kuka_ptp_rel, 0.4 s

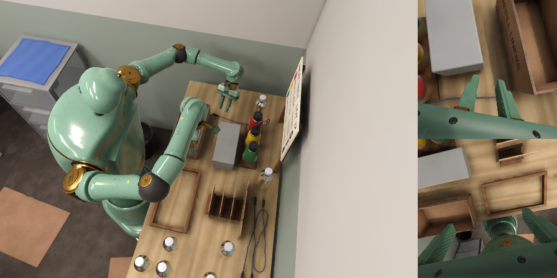R joints 124 7 -91 90 -101 113 -134, 411 31 373, 0 0 -100, 0 -100 0, 110. L joints 75 62 -72 74 144 -106 -73, 488 377 145, -13 -49 -86, -91 40 -9, 28. Torso joints 318. Base. Camera 547 -517 1355, -7 50 -87, 98 18 2

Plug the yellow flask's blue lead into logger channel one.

L: PTP_REL {A1 -1.28, A2 -0.67, A3 0.91, A4 0.47, A5 -4.49, A6 -4.70, A7 -11.68}
